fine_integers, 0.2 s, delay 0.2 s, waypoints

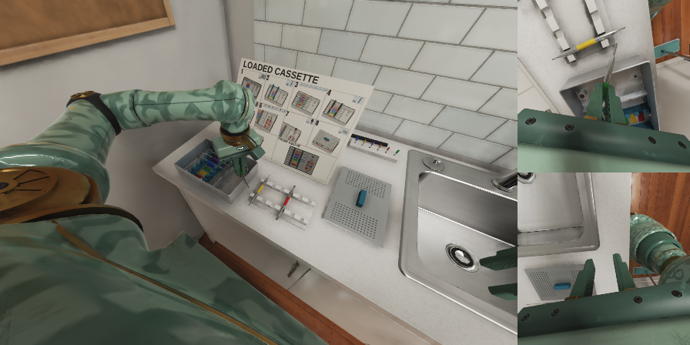R 364 -230 169, 0 0 -100, -99 -17 0, 30. L 377 275 75, -1 0 -100, -86 52 1, 6. Base. Head 34 50. Camera 129 43 465, 53 36 -77, 55 -83 0
36378,-23018,16900,-23989,20272,-57,2985,37651,27477,7511,15429,-27308,-73,642,0,0,0,5868,8739

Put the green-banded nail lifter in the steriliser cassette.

36411,-23043,16998,-24103,20164,-15,2985,36191,37950,7651,20847,-23494,-174,42,5,-33,13,5868,8739
